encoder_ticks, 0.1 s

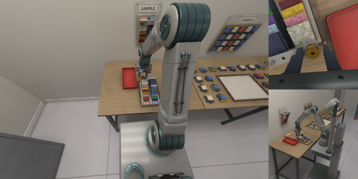R joints 3 26 8 115 -6 39 -155, 510 31 101, 0 0 -100, 28 96 0, 40. Torso joints 495. Base. Head -5 56. Camera -6 144 695, 56 -5 -83, -9 -100 0
2078,2343,2140,3356,1981,2494,286,40,495,0,0,2048,1992,2685

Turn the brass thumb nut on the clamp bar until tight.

2133,2349,2206,3357,1935,2496,180,0,496,0,0,2048,1992,2685
